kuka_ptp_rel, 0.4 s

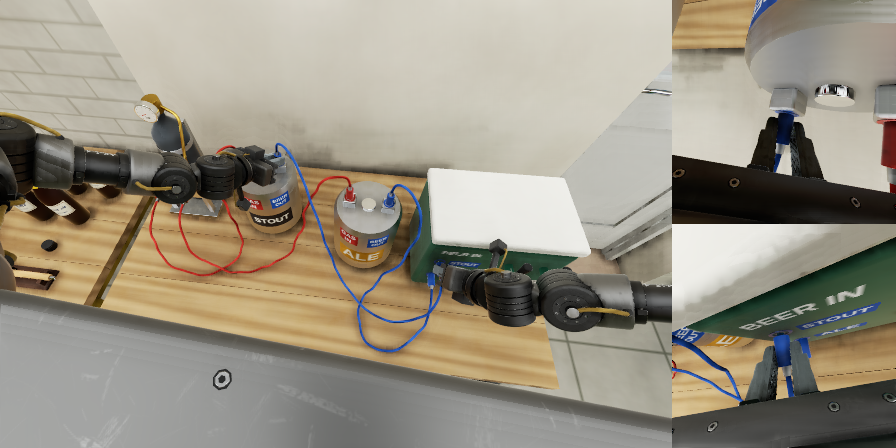R joints 59 46 -116 119 -1 -51 -65, 429 -187 923, 52 30 -80, 8 -95 -30, 15. L joints 69 49 -115 99 13 -33 86, 627 260 1007, 79 -29 -53, 35 94 1, 16. Torso joints 917. Base. Camera 109 11 1600, 51 9 -86, 18 -98 0

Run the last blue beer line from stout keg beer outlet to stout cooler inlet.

R: PTP_REL {A1 -1.10, A2 0.76, A3 -0.64, A4 1.91, A5 3.03, A6 -1.62, A7 -2.80}
R: GRIP(0.0)
L: PTP_REL {A1 1.19, A2 1.32, A3 0.60, A4 2.68, A5 -1.31, A6 -1.25, A7 -0.01}
L: GRIP(0.4)
